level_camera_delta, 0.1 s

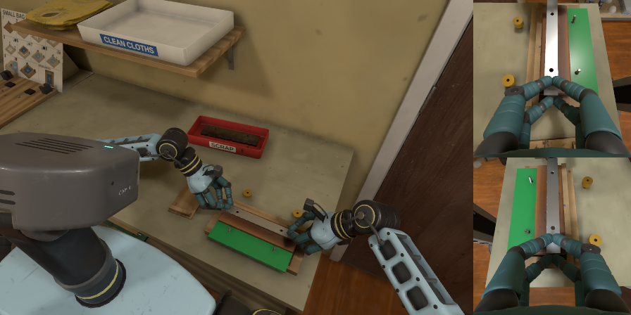R 138 672 367, -55 79 28, 46 0 89, 0, tips 19 -6 130, 19 7 130, -19 5 129, -19 -6 130. L -53 672 465, 54 79 -27, -45 0 -89, 0, tips 18 6 130, 19 -7 131, -19 -5 130, -19 8 130. Base. Camera 1538, -2 72 69, 100 2 0

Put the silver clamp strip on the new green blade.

R497491500500500501501t500502499i500498499m500498499r500501500 L503490497500500499500t500498499i500504498m500503498r500497499 B500500500
